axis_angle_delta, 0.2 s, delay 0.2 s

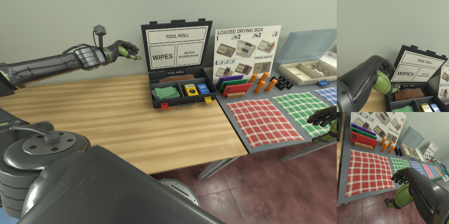R 484 -301 162, 3 0 -100, 100 -1 3, 60, tips 15 9 124, 21 85 125, 4 84 125, -13 85 122, -28 86 109. L 516 431 231, 69 -53 -49, -68 -71 -18, 38, tips 15 -20 124, 21 -74 125, 4 -73 125, -12 -74 122, -27 -76 109. Base. Head 28 52. Camera 87 35 506, 54 29 -79, 47 -88 0

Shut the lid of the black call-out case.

right position: 0.0 0.0 0.0; gripper: 6.1; thumb: 0.0 0.0 0.0; index: 0.0 0.0 0.0; middle: 0.0 0.0 0.0; ring: 0.0 0.0 0.0; little: 0.0 -0.1 0.0
left position: 0.1 2.2 1.3; rotation: -0.39 -0.89 -0.23 9.9; thumb: 0.0 0.1 0.0; index: 0.0 0.0 0.0; middle: 0.0 -0.1 0.0; ring: 0.0 -0.1 0.0; little: 0.0 -0.1 0.0
base: 0.0 0.0 0.0
